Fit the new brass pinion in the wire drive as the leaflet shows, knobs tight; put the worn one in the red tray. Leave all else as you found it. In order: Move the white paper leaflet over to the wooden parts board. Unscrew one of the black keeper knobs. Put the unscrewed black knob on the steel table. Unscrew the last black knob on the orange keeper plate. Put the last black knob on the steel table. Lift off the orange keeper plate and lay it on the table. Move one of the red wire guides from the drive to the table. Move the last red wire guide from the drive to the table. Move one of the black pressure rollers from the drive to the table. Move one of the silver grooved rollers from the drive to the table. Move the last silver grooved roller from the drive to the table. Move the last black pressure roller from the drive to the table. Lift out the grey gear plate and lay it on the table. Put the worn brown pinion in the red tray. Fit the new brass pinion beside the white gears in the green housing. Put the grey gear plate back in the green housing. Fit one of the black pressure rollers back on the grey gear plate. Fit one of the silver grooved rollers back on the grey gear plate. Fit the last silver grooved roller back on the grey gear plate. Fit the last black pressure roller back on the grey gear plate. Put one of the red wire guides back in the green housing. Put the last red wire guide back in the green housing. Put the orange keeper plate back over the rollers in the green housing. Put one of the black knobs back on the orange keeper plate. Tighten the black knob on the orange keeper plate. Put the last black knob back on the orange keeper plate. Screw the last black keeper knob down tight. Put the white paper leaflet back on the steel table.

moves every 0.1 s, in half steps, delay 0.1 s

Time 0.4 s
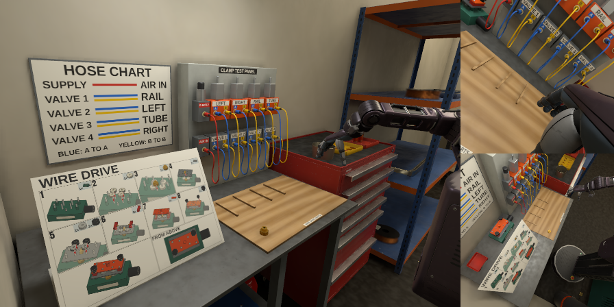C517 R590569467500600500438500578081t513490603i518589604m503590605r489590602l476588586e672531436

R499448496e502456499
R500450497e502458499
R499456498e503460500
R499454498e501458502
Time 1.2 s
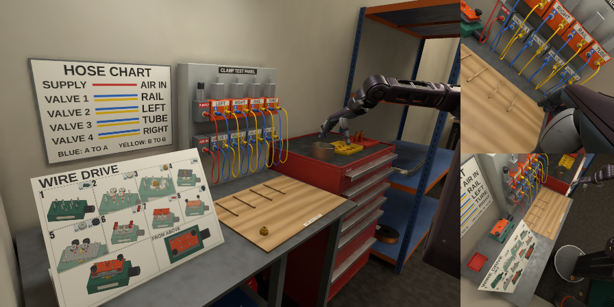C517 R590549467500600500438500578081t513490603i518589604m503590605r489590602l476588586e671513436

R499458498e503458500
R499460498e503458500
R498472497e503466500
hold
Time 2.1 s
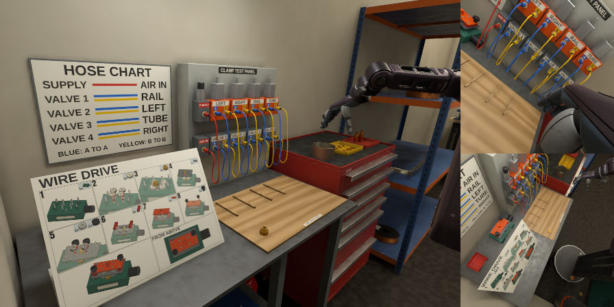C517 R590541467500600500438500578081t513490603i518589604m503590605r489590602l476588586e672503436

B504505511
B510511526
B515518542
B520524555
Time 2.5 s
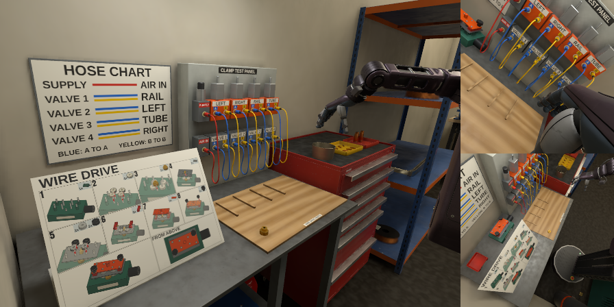C517 R584540466499600500435500576081t513490603i518589604m503590605r489590602l476588586e665502439

B523528564
B524530567
R502498499 B524530567
B523528564
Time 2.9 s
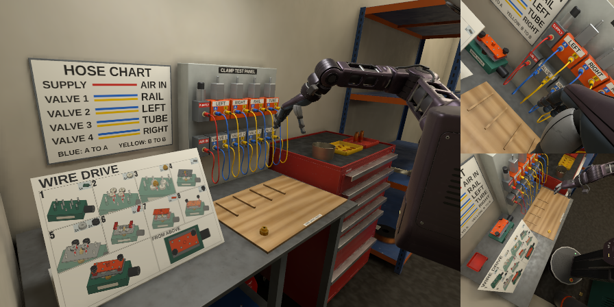C517 R543541457500600500422500563081t513490603i518589604m503590605r489590602l476588586e629502445

B520524556
B516520544
B511513529
B505505513
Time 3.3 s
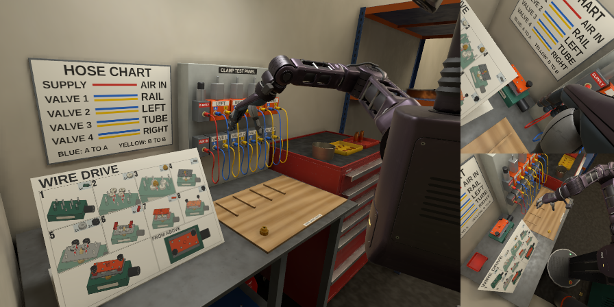C517 R512541444500600500413500550081t513490603i518589604m503590605r489590602l476588586e596503445

hold
hold
B500500500
Rr500495501l500499500
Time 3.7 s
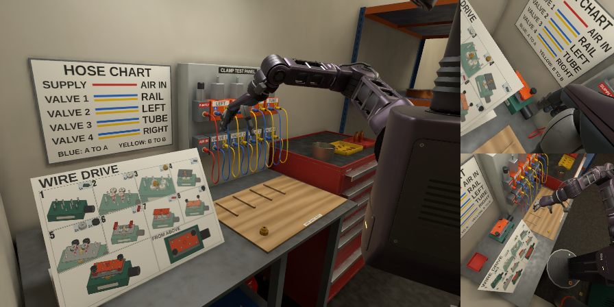C517 R506540441500600500412500547081t513490603i518589604m503590605r489590602l476588586e592503445

Ri501500500m501500500r500472498l501485506
Ri502500500m502500500r501448478l504459500
Rr502452460l506447479
Rr501472457l504461462
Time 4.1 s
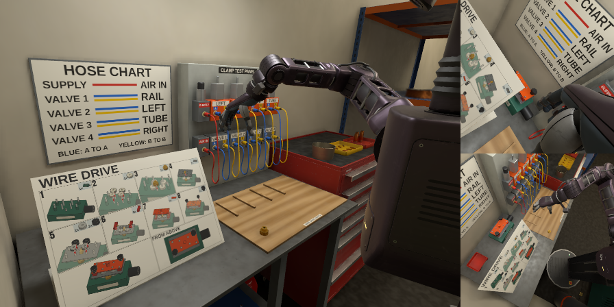C517 R505541440500600500412500547081t513490603i519589604m504590605r490562600l477572591e592502445

Rr500492475l502484465
Rr501499489l500498483
Rl500500494
R494500495t500510501i500487501m500489500r501500497l501500497
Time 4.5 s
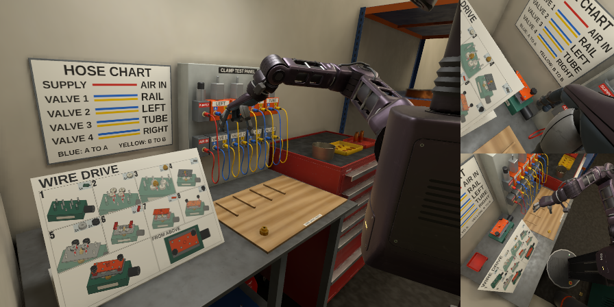C517 R505540440500600500412500547081t513489603i520589604m505590605r491533559l482533553e592502445

R480502490500502500500t500512501i500485501m500488500
R458504481500504500500t500512501i500487500m500488500r500500499
R438506474500508500500t500512500i500490500m500488500l500500499
R419508465500510500500t500512500i500489500m500488500
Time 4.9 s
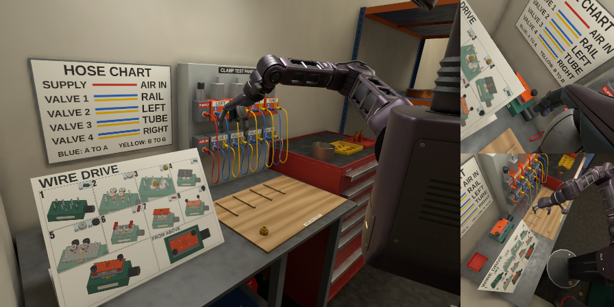C517 R502541439500600500412500548064t513500604i520575605m505578605r492533556l482533551e588501445

R403512460500514500500t500512500i500495500m500488500
R395512456501516502500t500505500i500495500m500495500e385472463
R392512456501518502500t500503500i500497500m500496500e381476454
R392512456501520502500t500502500i500497500
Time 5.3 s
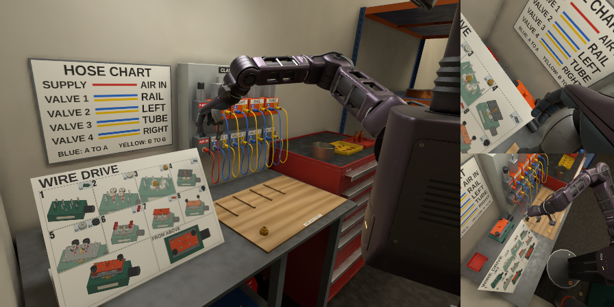C517 R483543432500600499417501555041t513513605i520567605m505565605r492534555l482533550e568495440

R391512454501520502500t501518496i499491498m500490497r500500498l500501499
R394512454501518502500t500505499i500497499m500497499r500501500l500501500
R392512456501518502500t500499500i500501500m500501500r500500501
R396510458501518502500r500500501l500500501
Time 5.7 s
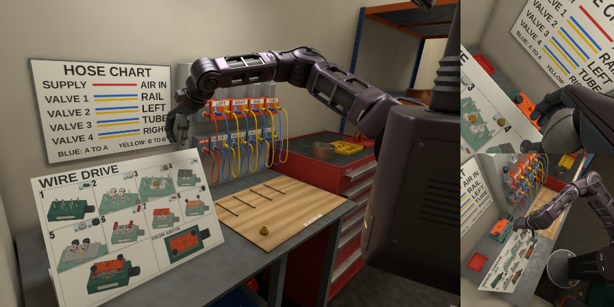C517 R462546423501600500425501566023t513523603i519559604m505559604r492534554l482533549e545494428

R406510460501514502500
R419508465501512502500
R437506472501508502500
R452504479501506502500
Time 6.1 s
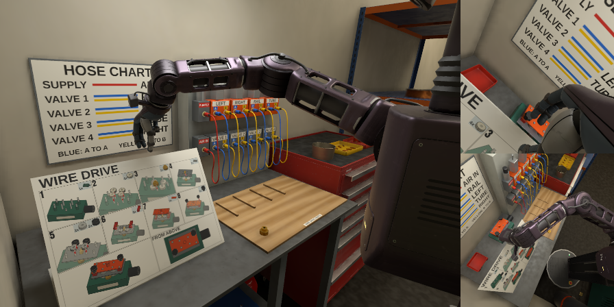C517 R443548415501600499432501573035t513516604i519563605m505563605r492534556l482533550e526501412

R466502485
R480500490501502502500
hold
hold
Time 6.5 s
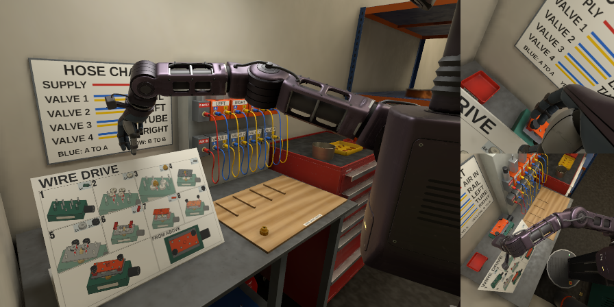C517 R435549412501600499434501575035t513516604i519563605m505563605r492534556l482533550e519506403

R502498499
hold
R500500497t500505500i500496500m500496500
R502512496
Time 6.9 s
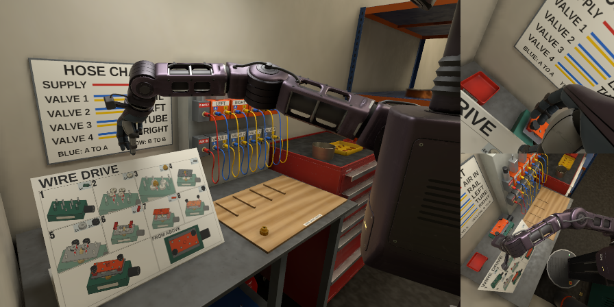C517 R435549412500600500434500575035t513516604i519563605m505563605r492534556l482533550e519506402

R504528495i500496500m500496500e500504503
R505542494t500501500
R507546492t501511497i500495499m500495498r500500499l500500499
R507538492t500502500i500497500m500497500r499500500l501500500
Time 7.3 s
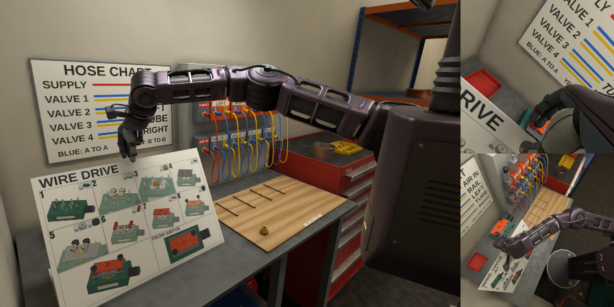C517 R436555412500600500434500575026t513520604i519559605m505559605r492534556l482533550e519507403

R507528492t501515496i500493498m500493498r500500499l501500499
R505514494t499496502i500500501m500500502r500500501l500499500
Rt500508498i500497499m500497499r500500499l500500499
Rt499492502i500503501m500503501r500500501l500500501
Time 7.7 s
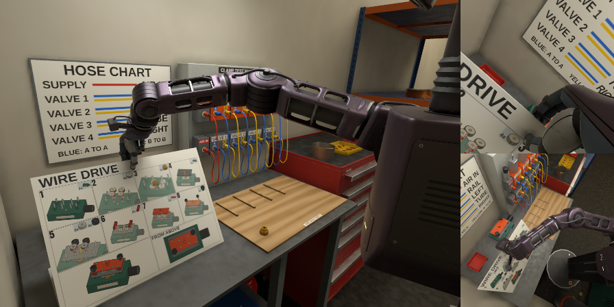C517 R437560411500600500434500575014t513528603i519554605m505554605r492534555l482533550e519509405

hold
Rm500503501l500500501
hold
Rt500499500
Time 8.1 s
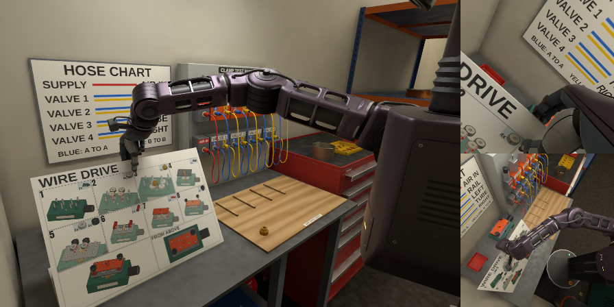C517 R436560411500600500434500575022t512522604i519556605m505557605r492534556l482533550e519509405

R501498494
R501496494
hold
hold
hold
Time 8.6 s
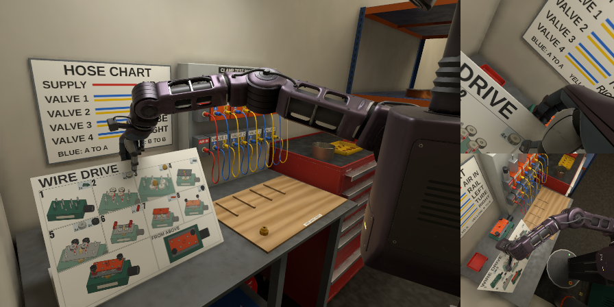C517 R436560410500600500434500575022t512522604i519556605m505557605r492534556l482533550e519509405

Rt500505500i500496500m500496500
hold
Rm500495500
Rt500504500i500496500m500495500
Rt500504500i500496500m500495500
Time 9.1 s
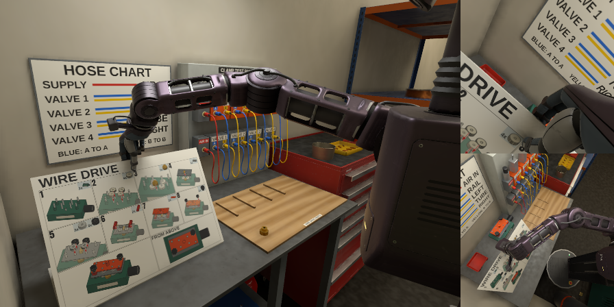C517 R436560410500600500434500575014t512526604i519553605m505553605r492534556l482533550e519509405

Rt500504500i500496500m500495500
Rt500504500i500496500m500495500
Rt500504500i500496500m500495500
Rt500499500i500496500m500495500
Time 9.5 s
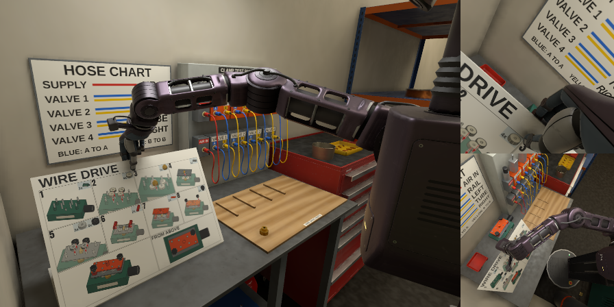C517 R436560410500600500434500575006t512529605i520549605m505547605r492534556l482533550e519509405

Ri500495500m500496500
R500500497t500503499i500498500m500499499
Rt501512497i499497499m500497498r500500498l500500499
Rt502520493i499495497m499495496l501500498
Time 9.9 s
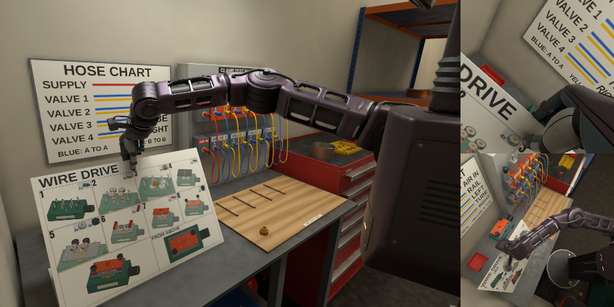C517 R436560411500600500434500575003t512528605i520545606m505543606r492534556l482533550e519509405

Rt503522491i498492496m499492495r500500497
R502498496m499491495l501500498
R508494491t502519492r500500498l501500498
R515488484t502518493m500490495r500500498
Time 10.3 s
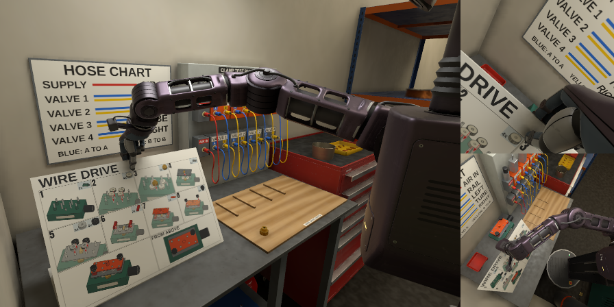C517 R436560410501600500434501575000t512533604i519545605m505544605r492534553l483533548e519509405

R521482474r500500498l500500498
R525478469
R531474465r500500498l500500498
R533474461
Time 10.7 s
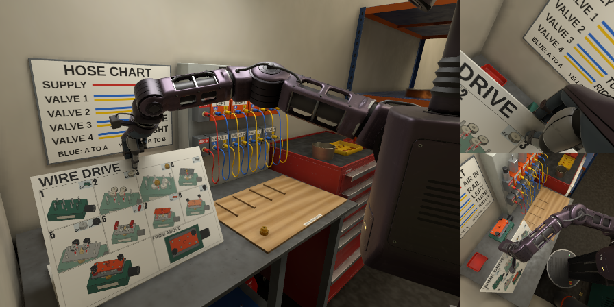C517 R440557406500600500434500575000t513533604i519545605m508544605r492533551l482533546e521505407

R537474455e516462501
R538476454r500501498l500501498
R538480457
R533480461
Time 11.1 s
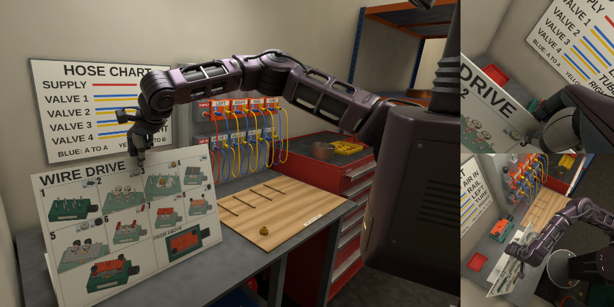C517 R447553399500600500434500575000t513533604i519544605m508544605r492533550l482533545e525498408

R526476468e510466487
R519468476t502518492r499501499l500501499e511460482
R512460483e511466484
R512458489
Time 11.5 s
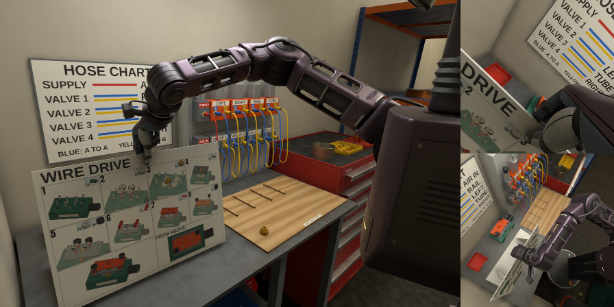C517 R452549393500600500434500575000t513533604i519544605m507543605r492534548l482534543e527491406

R514462492500498500500
R523468490500492500500m497490494r500501499e523468500
R535474487500488500500e532460503
R545480484500486500500e536462511
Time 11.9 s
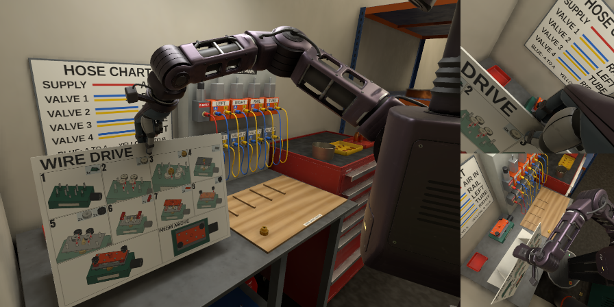C517 R455542391500600500432500574000t513533604i519544605m507543605r491535547l482535543e530486406

R548488484502486499500
R544494485502486499500
R536498485500488500500
R530498487499490498500
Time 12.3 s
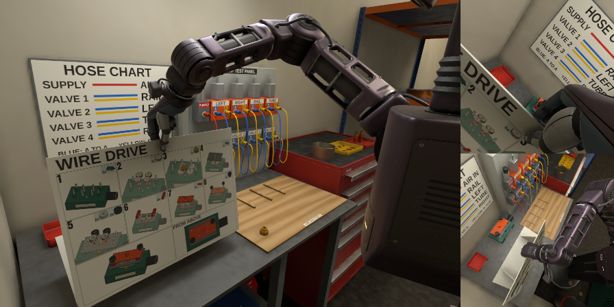C517 R463540388500600501426500567000t513533604i519544605m507543604r491536547l482535542e537480408

R523498488
R516496491500496500500
hold
hold
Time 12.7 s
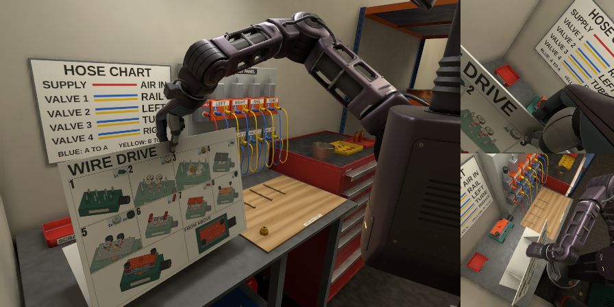C517 R468540387500600500422500563000t513533604i519544605m507543604r491536547l482535542e540479411

hold
B500500498
B498497488
B494491473
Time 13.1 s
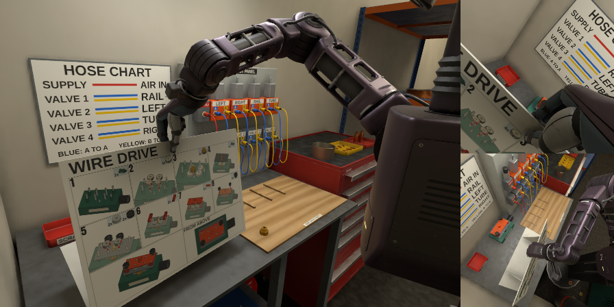C517 R468540387500600500422500563000t513533604i519544605m507543604r491536547l482535542e541479411

B490486458
B488483445
Rt502519492i499494498 B486481436
R502498499 B484479431
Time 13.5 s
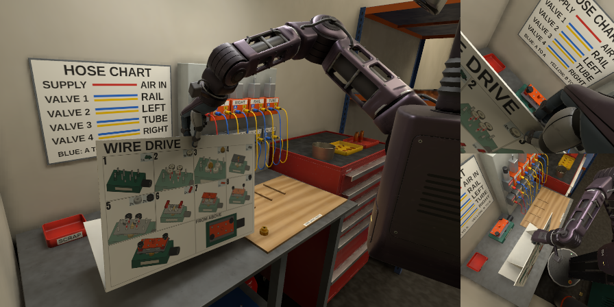C517 R482540403500600500430500571000t513533604i519544605m507543605r491536547l482535542e556479418

B484479431
B485480434
B486482441
B489485451
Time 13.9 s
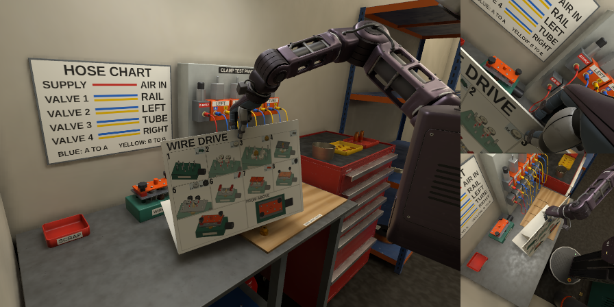C517 R510540427500600500446500584000t514533604i520545605m507543604r491536547l482535542e586479426

B492490465
B496495481
hold
hold
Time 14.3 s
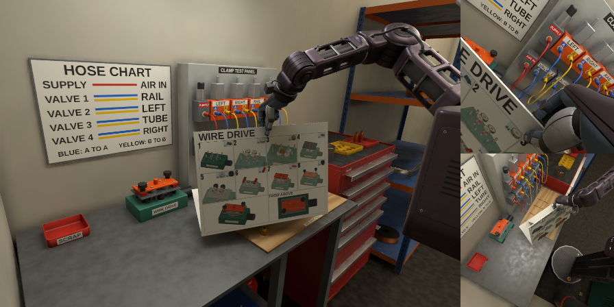C517 R527540436500600500456500590000t514533604i520545605m507543604r491536547l482535542e602479428

hold
hold
hold
hold
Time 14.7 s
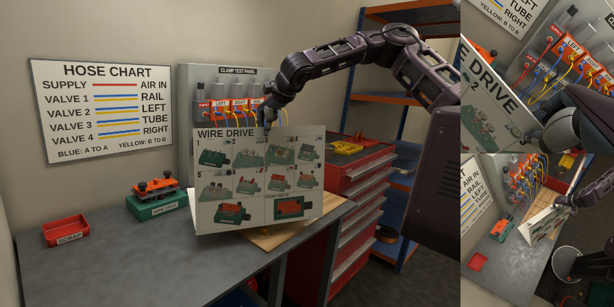C517 R526540437500600500456500590000t514533604i520545605m507543604r491536547l482535542e602479428

hold
hold
R507498500
R517498502500502500500
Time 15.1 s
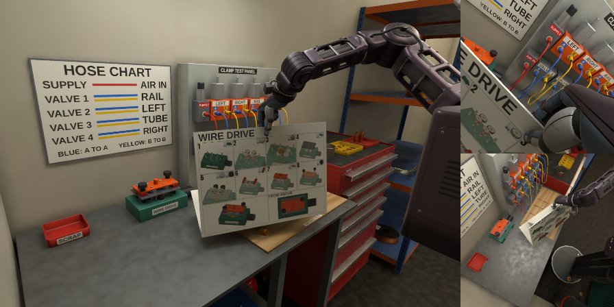C517 R526540437500600500456500590000t514533604i520545605m507543604r491536547l482535542e602479428

R529496506500504500500t500518492i499493497m497491496
R538496507500504500500
R546496511500506500500
R554498515500508500500i498494497m500494497
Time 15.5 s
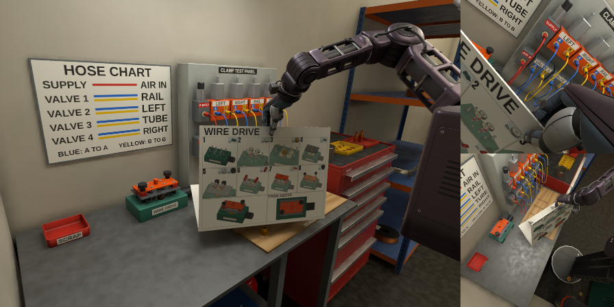C517 R531540438500600500457500590000t513533604i520545605m504543605r491536547l482535542e606478429

R566498518502510499500m501495497
R574498522502512499500e564494509
R581496529500514500500e573496508
R586496536500516500500t500517493i499492497m500493496e579502509
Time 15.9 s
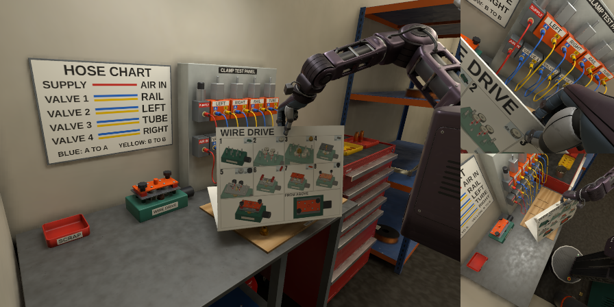C517 R544540442500600500463500593000t513534604i520545605m504543605r491536547l482535542e617478432

R588496544499518498500e582510509
R587498553500520497500e579516509
R580498558502518499500e575520507
R575498557502516499500e568522504
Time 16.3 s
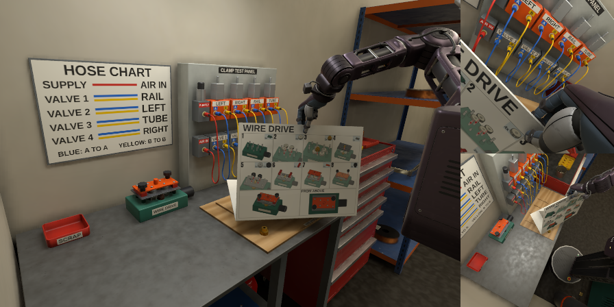C517 R561540452500600500475500597000t513533604i521545605m504544605r491536547l482535542e633480434

R567496550500516500500e561522502
R562496546500514500500e553522501
R554498542502512499500
R549500539502510499500
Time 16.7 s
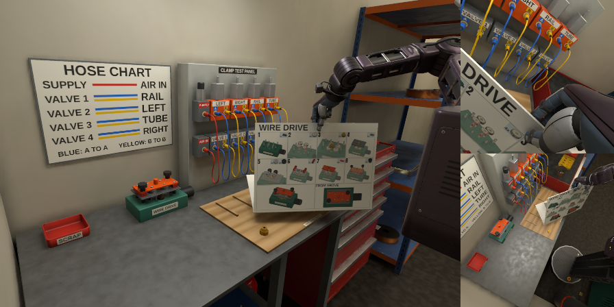C517 R575540463500600500485500599000t513533604i521545605m504544605r491536547l482535542e646484435

R542502533502508499500
R537504527500506500500
R530510520500506500500
R521516514
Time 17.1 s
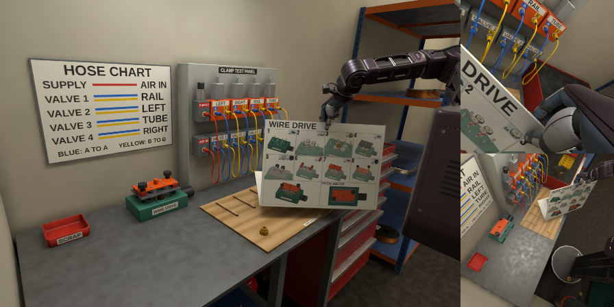C517 R584541470500600500491500600000t513533604i521545605m504544605r491536547l482535542e653488435

R510520507
R503520500
R500520497
R500520497e498502501
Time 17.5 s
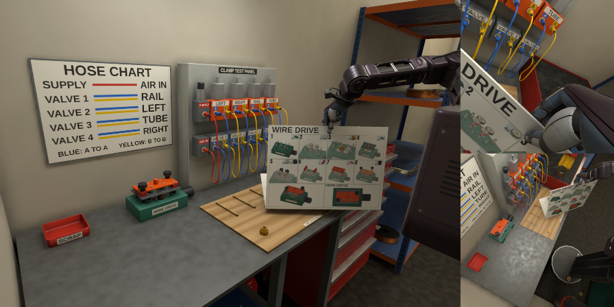C517 R587545473500600500492500600000t513533604i521545605m504544605r491536547l482535542e655491436

R499516498
R498510497
R499506496
hold
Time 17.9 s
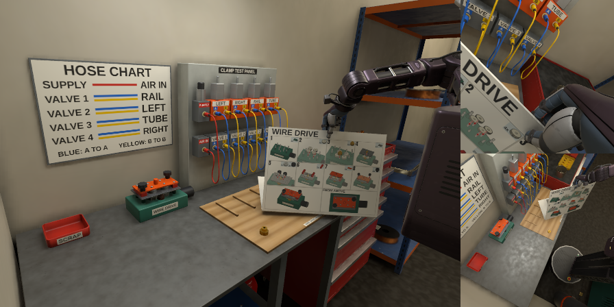C517 R587548473500600500492500600000t513533604i521545605m504544605r491536547l482535542e655492436

Rt499517493
hold
R498496497
R498496501t499513495i498494498m501495498
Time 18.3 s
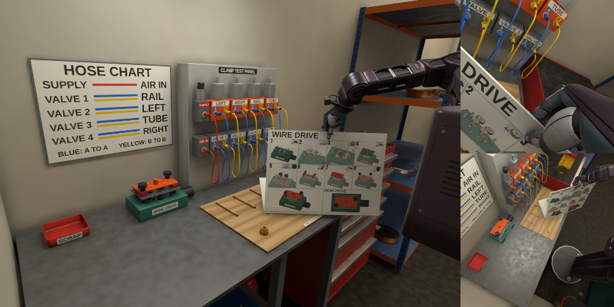C517 R587549473500600500492500600000t512533604i521545605m504544605r491536547l482535542e655492436

R499498508t498511496i498496498m501496498
R499500516t498509497m501496499
R500502523t498508497i499497498m500497498
R500502530t499507498i499497499m500496498
